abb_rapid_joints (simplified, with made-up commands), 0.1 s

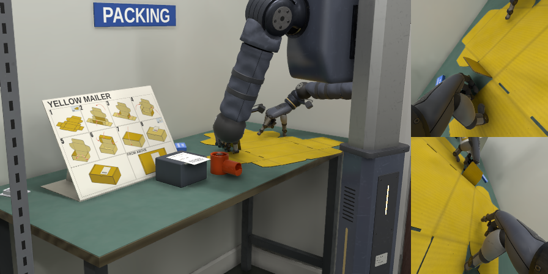R joints 33 26 -28 59 78 -60 -86, 607 -211 20, 22 6 -97, 24 96 12, 71, tips 14 -12 123, 16 105 124, 6 43 74, -10 40 67, -22 39 59. L joints 13 14 -39 95 2 -71 34, 479 75 -1, -12 1 -99, -99 12 12, 16, tips 17 -25 106, 17 -69 108, 6 -43 74, -10 -40 67, -22 -39 60. Torso joints 761. Base. Camera -1000 1033 486, 84 -48 -23, -50 -87 0
T_ROB_R: MoveAbsJ [32.9,25.6,-28.2,58.6,77.5,-60.4,-85.7], v10, fine, tool0;
T_ROB_R: g_MoveTo 71.2;
T_ROB_R: Set_thumb [14.5,-12.0,123.0];
T_ROB_R: Set_index [15.6,105.0,124.0];
T_ROB_R: Set_middle [6.3,43.3,74.4];
T_ROB_R: Set_ring [-9.7,39.7,66.6];
T_ROB_R: Set_little [-21.5,38.9,59.3];
T_ROB_L: MoveAbsJ [12.7,13.8,-38.8,95.2,2.3,-70.7,34.2], v10, fine, tool0;
T_ROB_L: g_MoveTo 16.4;
T_ROB_L: Set_thumb [17.2,-25.0,106.0];
T_ROB_L: Set_index [17.1,-69.3,107.7];
T_ROB_L: Set_middle [6.1,-43.4,74.4];
T_ROB_L: Set_ring [-10.1,-40.4,66.6];
T_ROB_L: Set_little [-21.5,-38.8,59.9];
Set_torso [760.7];
Set_base [0.0,0.0,0.0];

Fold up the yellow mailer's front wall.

T_ROB_R: MoveAbsJ [29.3,27.7,-27.6,64.2,77.4,-60.0,-83.5], v300, fine, tool0;
T_ROB_R: g_MoveTo 70.8;
T_ROB_R: Set_thumb [14.6,-11.9,123.4];
T_ROB_R: Set_index [15.5,104.7,124.2];
T_ROB_R: Set_middle [6.6,43.2,74.2];
T_ROB_R: Set_ring [-9.8,39.8,67.1];
T_ROB_R: Set_little [-21.2,38.8,59.6];
T_ROB_L: MoveAbsJ [10.8,14.2,-39.2,97.4,1.2,-71.5,34.9], v100, fine, tool0;
T_ROB_L: g_MoveTo 16.1;
T_ROB_L: Set_thumb [17.2,-24.9,106.0];
T_ROB_L: Set_index [17.1,-68.6,108.2];
T_ROB_L: Set_middle [6.0,-42.9,74.2];
T_ROB_L: Set_ring [-10.1,-40.5,66.8];
T_ROB_L: Set_little [-21.5,-38.8,60.2];
